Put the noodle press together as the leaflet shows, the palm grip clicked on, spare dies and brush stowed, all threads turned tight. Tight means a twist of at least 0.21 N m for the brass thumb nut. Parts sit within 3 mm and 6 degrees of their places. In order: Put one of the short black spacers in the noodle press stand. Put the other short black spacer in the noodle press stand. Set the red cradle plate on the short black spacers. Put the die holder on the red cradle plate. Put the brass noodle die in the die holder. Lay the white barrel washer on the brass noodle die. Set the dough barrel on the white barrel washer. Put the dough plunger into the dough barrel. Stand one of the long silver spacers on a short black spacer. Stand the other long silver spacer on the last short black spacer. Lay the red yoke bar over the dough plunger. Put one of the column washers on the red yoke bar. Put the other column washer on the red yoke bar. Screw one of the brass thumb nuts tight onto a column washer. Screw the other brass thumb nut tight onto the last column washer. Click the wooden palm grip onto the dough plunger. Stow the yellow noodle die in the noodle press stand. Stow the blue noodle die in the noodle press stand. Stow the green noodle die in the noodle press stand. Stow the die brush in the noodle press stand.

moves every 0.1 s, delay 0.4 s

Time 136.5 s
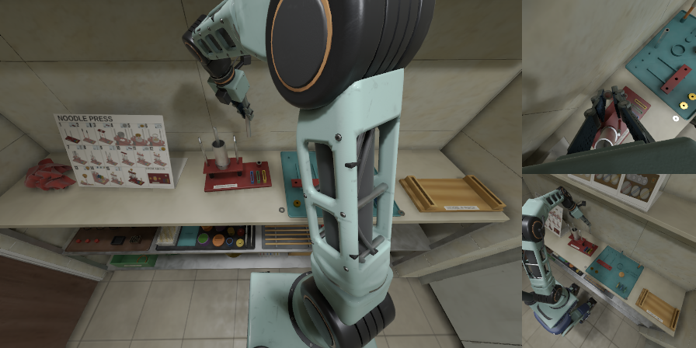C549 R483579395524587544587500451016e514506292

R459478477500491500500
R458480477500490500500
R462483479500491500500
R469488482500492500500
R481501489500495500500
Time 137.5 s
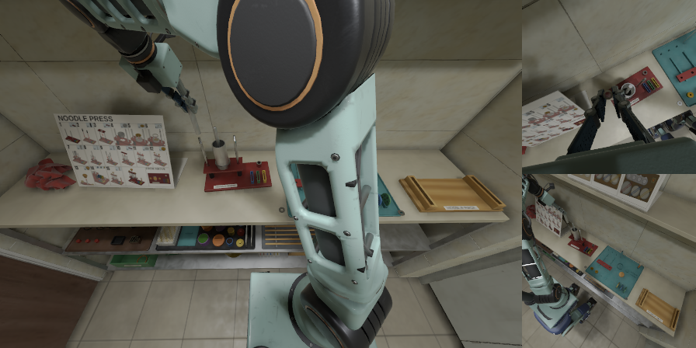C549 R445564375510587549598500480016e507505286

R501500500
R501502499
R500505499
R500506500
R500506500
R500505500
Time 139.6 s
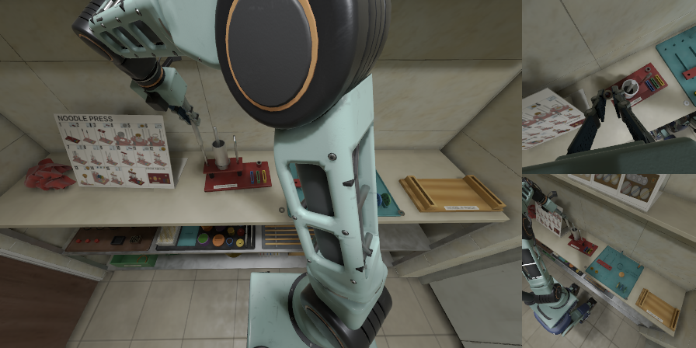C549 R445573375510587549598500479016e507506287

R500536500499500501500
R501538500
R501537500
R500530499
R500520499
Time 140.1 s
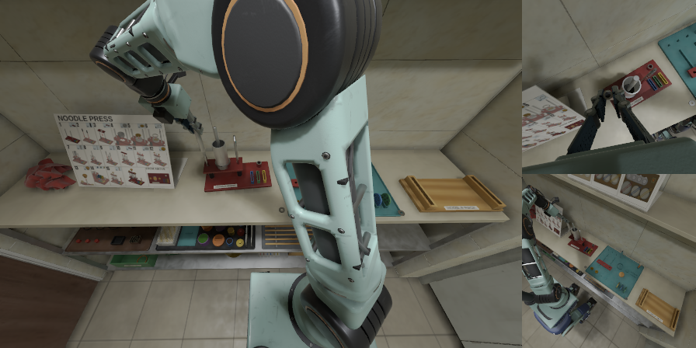C549 R445584375510587549598500479016e506506288

R500513499
R500511499
R500506499
R500501499500500500510
hold
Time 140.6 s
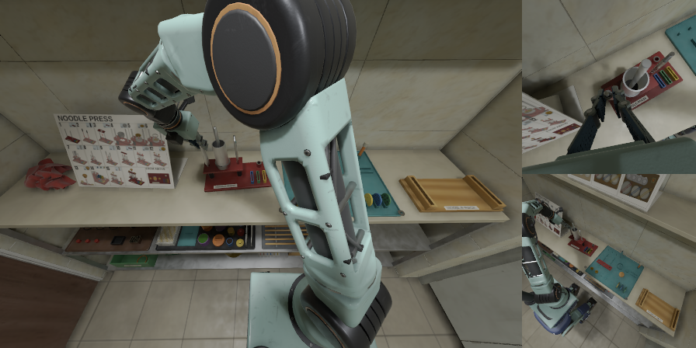C549 R445600375509587548598501479016e503508290

hold
hold
R500500501
hold
hold
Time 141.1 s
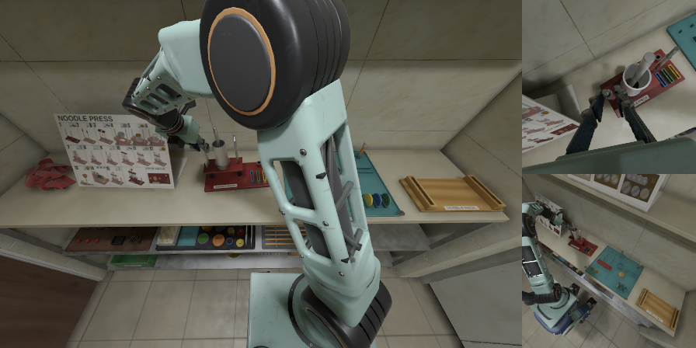C549 R445602375509587548598501480026e503509291

hold
R500488497
R499476495
R499467493
R499465493
R499463494
R500464497500499499506
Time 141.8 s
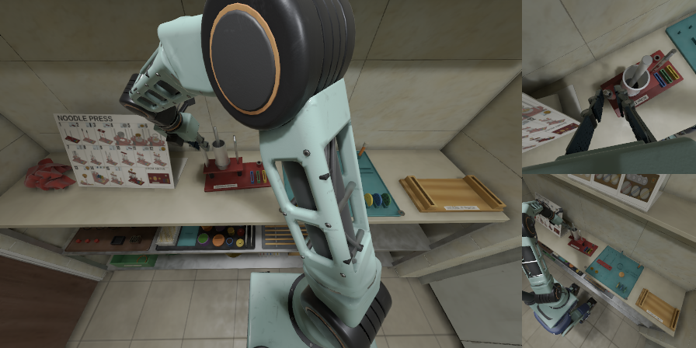C549 R445598374509587548598501479026e503508290

R506472510501496499500
R513480525502493499500
R519493539502490500500
R524504544502488500500
R532510541502487500500
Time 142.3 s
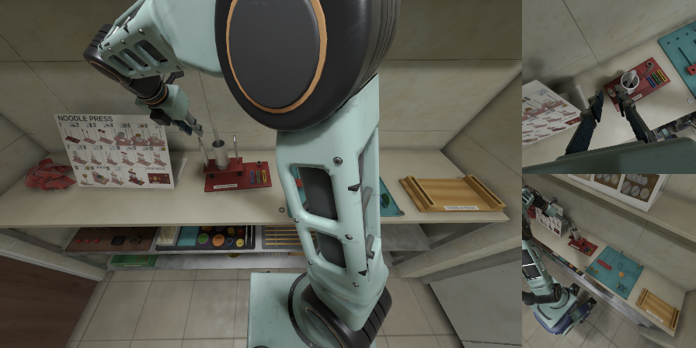C549 R446578373508587549598501483032e508505285

R540511533503487500500
R546511523503487501500
R549513514503485502500
R551512507503484502500
R552512503503484501500
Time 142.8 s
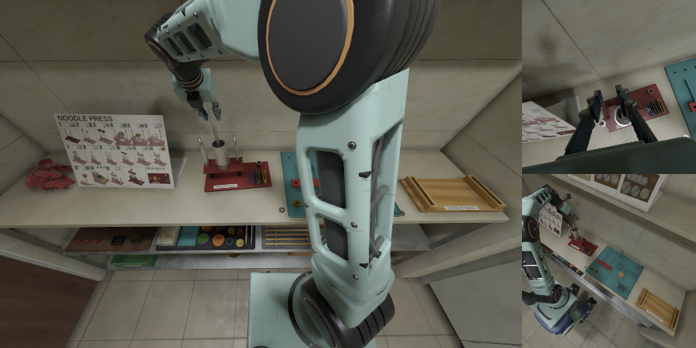C549 R462579394497585553600500505032e516504289

R552513500503485501500
R553514498503486501500
R552513496502487501500
R553513495502487501500e525500498
R552513496502487501500e527502502
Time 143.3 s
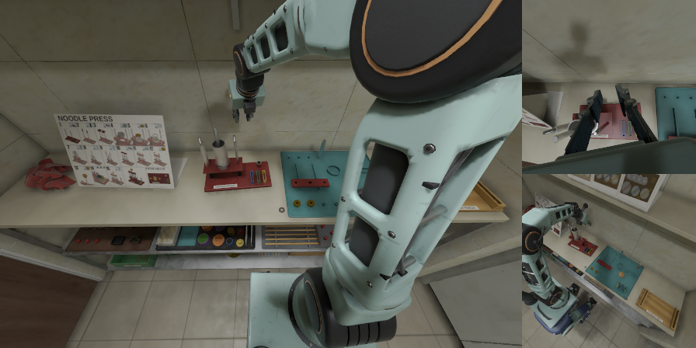C549 R487585398481581555595502530032e529500283

R554514496502487501500
R553514497502486501500
R553513498503485501500
R553513500503485501500
R553514501502486501500
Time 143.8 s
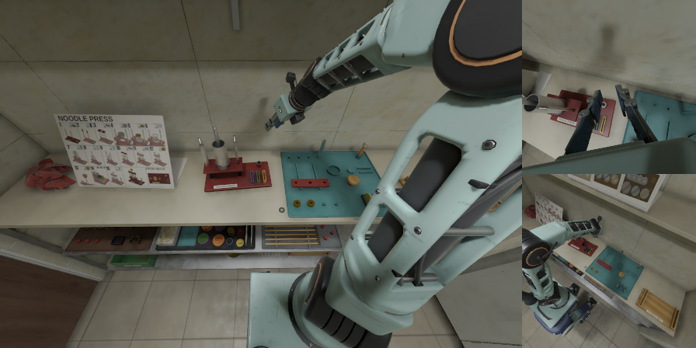C549 R516593396466578552585501553032e542500280

R552514502502487501500
R553514503502488501500
R552513506501489501500
R551514508501489502500
R552514510501488502500
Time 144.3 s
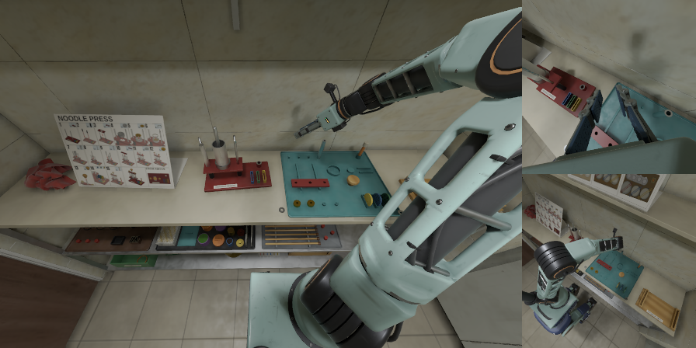C549 R546600395451575545568500574032e561506286

R550515512501488502500
R544519514502488502500
R535523515502489502500
R514522512501494501500
R493518508
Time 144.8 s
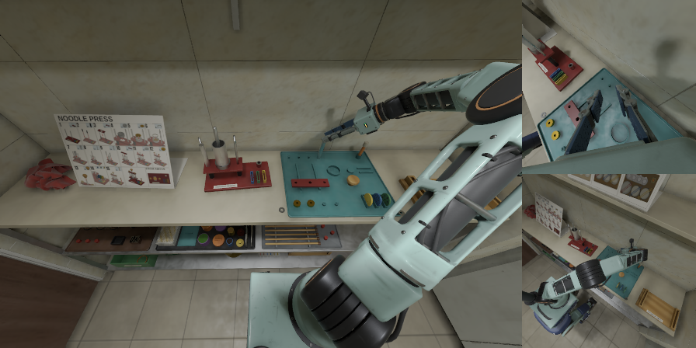C549 R577608399439572532547500588032e587529301

R489509504
R496503502
hold
hold
R494506503
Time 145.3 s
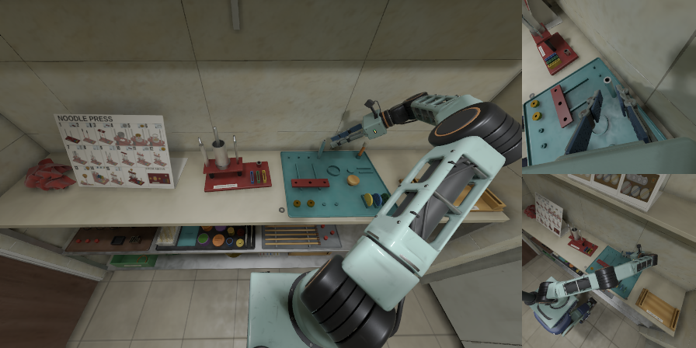C549 R584618404434570526537500593032e593544310

R488513506
R484517507500500499500
R485515506
R488513504
R491510504
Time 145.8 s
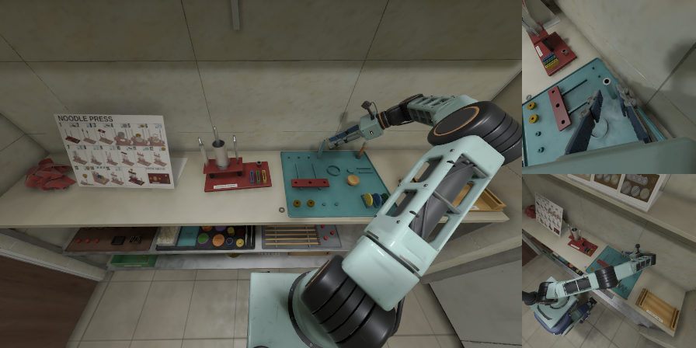C549 R582622405434570527537499593032e593545311

R495505502
hold
hold
R500500500500500500478
hold
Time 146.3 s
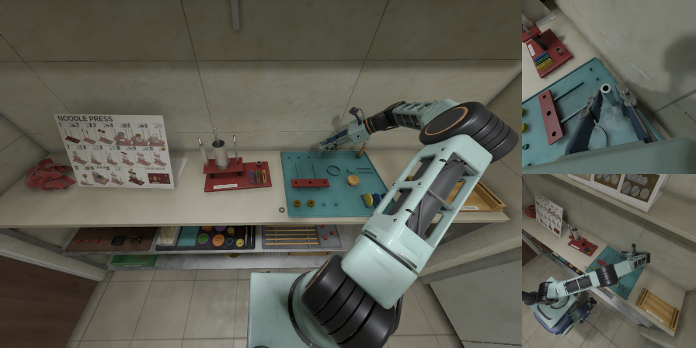C549 R576628408435571527537499593032e591546313

hold
hold
hold
hold
R500500500500500500493
R500500500500500500504
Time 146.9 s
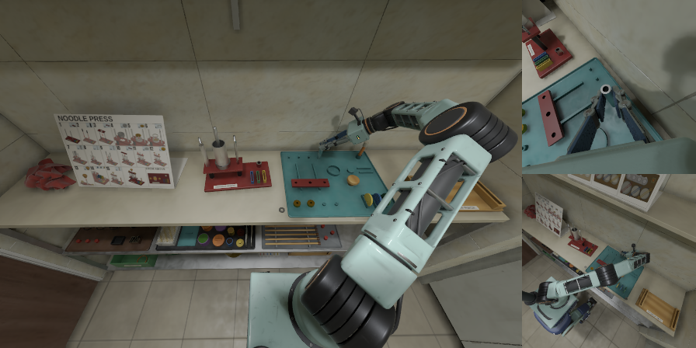C549 R576628408435571527537499593016e591546313

hold
hold
hold
hold
R500489500
